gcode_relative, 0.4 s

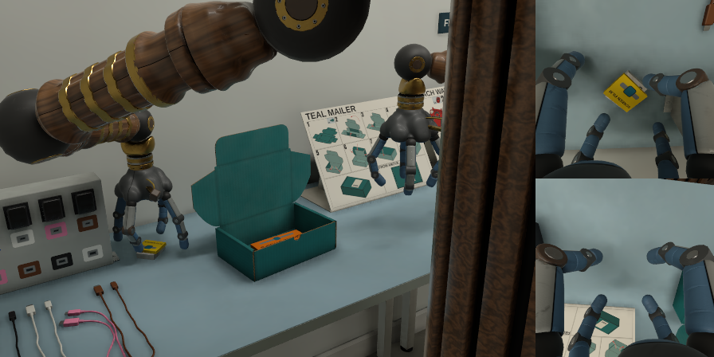R 455 -289 153, 0 0 -100, 63 77 0, 95, tips 0 -57 178, 58 0 178, -1 57 178, -57 0 179. L 733 280 46, 0 0 -100, -67 74 0, 80, tips 0 50 179, 91 0 186, 0 -50 179, -91 0 188. Base. Camera -406 577 590, 82 -46 -34, -50 -87 -4

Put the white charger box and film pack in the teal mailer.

T2 G91 G1 X0.2 Y-0.5 Z-5.1 A0.0 B0.0 C0.0 S79.0
T2 M100 (index) -6.9 0.0 1.3
T2 M100 (ring) 1.3 0.0 -0.2
